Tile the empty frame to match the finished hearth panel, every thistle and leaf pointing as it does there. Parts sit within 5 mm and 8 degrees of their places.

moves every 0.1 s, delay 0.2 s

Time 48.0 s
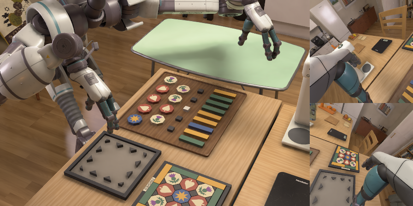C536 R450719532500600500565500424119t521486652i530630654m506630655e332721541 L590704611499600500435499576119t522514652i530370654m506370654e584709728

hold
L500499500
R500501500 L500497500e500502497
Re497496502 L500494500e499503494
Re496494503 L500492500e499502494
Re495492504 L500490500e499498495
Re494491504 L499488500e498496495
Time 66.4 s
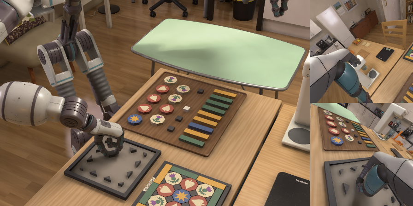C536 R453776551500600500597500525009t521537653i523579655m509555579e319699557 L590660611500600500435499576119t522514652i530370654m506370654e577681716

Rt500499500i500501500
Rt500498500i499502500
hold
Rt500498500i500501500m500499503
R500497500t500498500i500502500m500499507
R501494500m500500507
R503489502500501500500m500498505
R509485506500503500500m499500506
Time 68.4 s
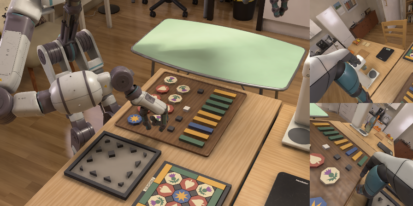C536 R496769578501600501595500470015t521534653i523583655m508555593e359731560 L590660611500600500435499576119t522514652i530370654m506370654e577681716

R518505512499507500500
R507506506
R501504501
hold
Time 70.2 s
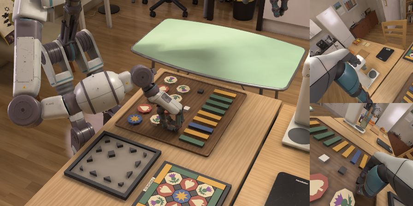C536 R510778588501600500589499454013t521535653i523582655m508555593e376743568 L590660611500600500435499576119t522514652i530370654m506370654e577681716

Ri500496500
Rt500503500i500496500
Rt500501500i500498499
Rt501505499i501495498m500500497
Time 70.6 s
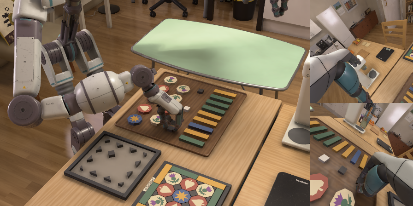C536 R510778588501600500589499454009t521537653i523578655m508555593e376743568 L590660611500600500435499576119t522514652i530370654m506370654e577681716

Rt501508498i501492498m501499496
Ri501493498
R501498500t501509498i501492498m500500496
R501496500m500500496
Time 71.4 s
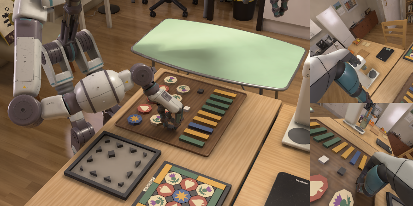C536 R510775588501600500589499454007t521538653i524577654m509554585e376742568 L590660611500600500435499576119t522514652i530370654m506370654e577681716

R471487467500488500500e460469478
R466492462501485500500m500501497e452466479
R464496459501484500500e450464482
R463499457501484500500e452463485
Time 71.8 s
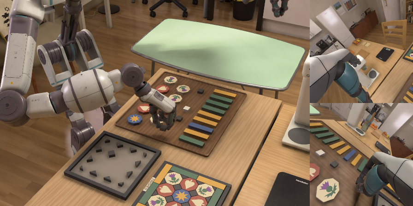C536 R500769577501600499594499467007t521538653i524577654m509554580e366734561 L590660611500600500435500576119t522514652i530370654m506370654e577681716

R463499457501484500500e455462488
R463500457501484500500
R463500457501485500500
R463500457501485500500
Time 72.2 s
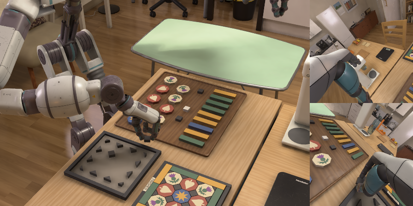C536 R485768560501600500600499490008t521538653i524577654m509555579e346718554 L590660611500600500435500576119t522514652i530370654m506370654e577681716

R463500457501484500500
R463501457500484500500
R467503462500486500500
R473506469500489500500
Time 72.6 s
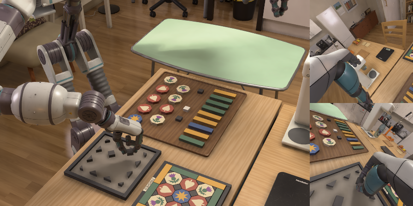C536 R471768544501600500599499511008t521538653i524577654m509555579e333706553 L590660611500600500435500576119t522514652i530370654m506370654e577681716

R482508480500492501500
R492507490
R499505498
hold
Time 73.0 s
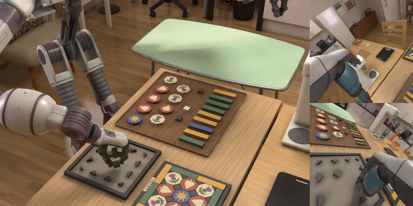C536 R459770530501600500596499528008t521538653i524577654m509555579e328702554 L590660611500600500435500576119t522514652i530370654m506370654e577681716

hold
hold
hold
R500501501
R500502501500501500500
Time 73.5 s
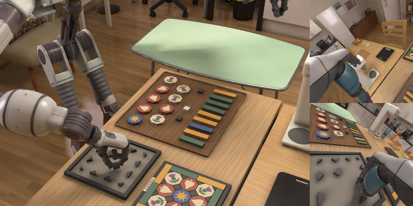C536 R459771530501600500596499528008t521538653i524577654m509555579e329702554 L590660611500600500435500576119t522514652i530370654m506370654e577681716

R500504501
R500505501
R500507500
R500508500
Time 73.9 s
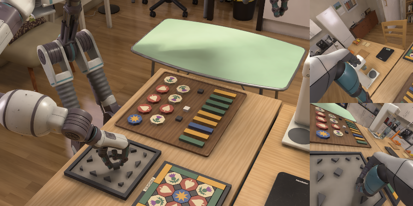C536 R459772531501600500596499527008t521538653i524577654m509555579e328702554 L590660611500600500435499576119t522514652i530370654m506370654e577681716

R500508500
R500507500
hold
hold
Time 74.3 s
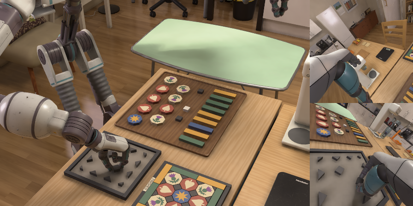C536 R459775531501600500596499527008t521538653i524577654m509555579e329704554 L590660611500600500435499576119t522514652i530370654m506370654e577681716

hold
R500501499500502500500e499496499
hold
R499500499500501500500
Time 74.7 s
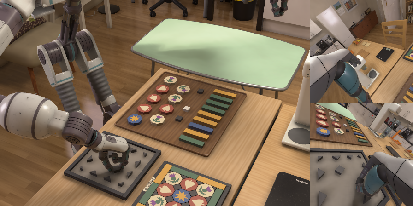C536 R459776531501600500596499527008t521538653i524577654m509555579e329704554 L590660611500600500435499576119t522514652i530370654m506370654e577681716

hold
hold
hold
Rt501504499i501496499
Rt499500500i500499500
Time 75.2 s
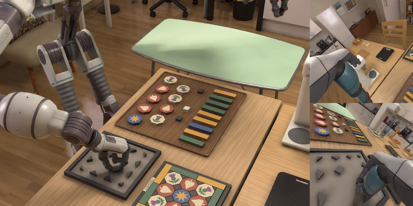C536 R459776530501600500597499525008t521538653i524577654m509555579e328703554 L590660611500600500435499576119t522514652i530370654m506370654e577681716

R500501500t500499500i500501500
hold
Rt500499500i500501500
Ri500501500
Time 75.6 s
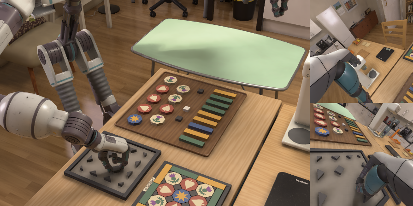C536 R459776530501600500597499525010t521537653i524578655m509555579e328703554 L590660611500600500435500576119t522514652i530370654m506370654e577681716

Rt500497500i499503500
hold
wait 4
R500497500
R501494501500501500500m500500501
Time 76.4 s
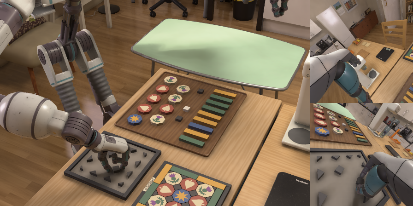C536 R459776530501600500597499525015t521533653i523582655m509555579e328703554 L590660611500600500435499576119t522514652i530370654m506370654e577681716

R503488504500502500500i500501500m500499507
R508485510500503500500m500498509
R518487522500506500500i500501500m500499508
R528492535500510500500m500501505
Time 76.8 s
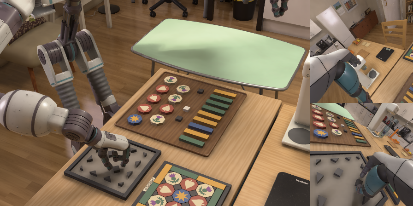C536 R460773532501600500597499523014t521533653i523582655m509554584e328702554 L590660611500600500435499576119t522514652i530370654m506370654e577681716

R534496543500512500500m500500503
R536497544500513500500m500500503
R536499544500513500500
R536500545500513499500m500501502e529526502
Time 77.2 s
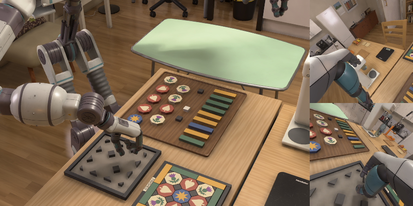C536 R472770546500600500600500509014t521533653i523583655m509554591e332705553 L590660611500600500435499576119t522514652i530370654m506370654e577681716

R536500545500513499500
R535500544500513500500
R535500544500513500500
R536500544500513500500
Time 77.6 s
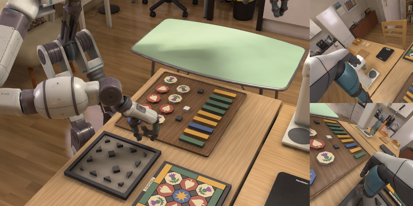C536 R487769565501600500599500489015t521533653i523583655m509555593e345717554 L590660611500600500435499576119t522514652i530370654m506370654e577681716

R536500544499513500500
R535500545499513500500e551531518
R535500545500512500500e552529520
R534501543500512500500e553527524
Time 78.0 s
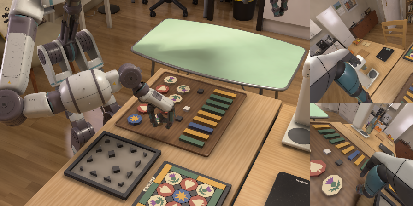C536 R503769584501600501595500470015t521533653i523583655m509555593e364732560 L590660611500600500435499576119t522514652i530370654m506370654e577681716

R530502538499511500500e547523524
R524502531499509500500
R514505518
R505506508500502500500
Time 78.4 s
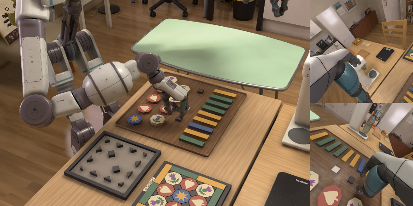C536 R516770601501600501589499454015t521533653i523583655m509555593e386743569 L591660611500600500435499576119t522514652i530370654m506370654e577681716

R501504501
hold
hold
hold
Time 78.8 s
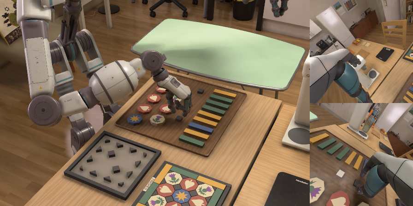C536 R519771604501600500587500451015t521533653i523583655m509555593e392747573 L590660611500600500435499576119t522514652i530370654m506370654e577681716

R499506500500499500500
R499512501
R499514501
R500513500
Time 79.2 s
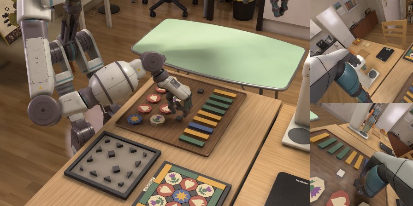C536 R519773604501600500588500452015t521533653i523583655m509555593e391747573 L591660611500600500435499576119t522514652i530370654m506370654e577681716

R500509499499500500500
hold
hold
hold
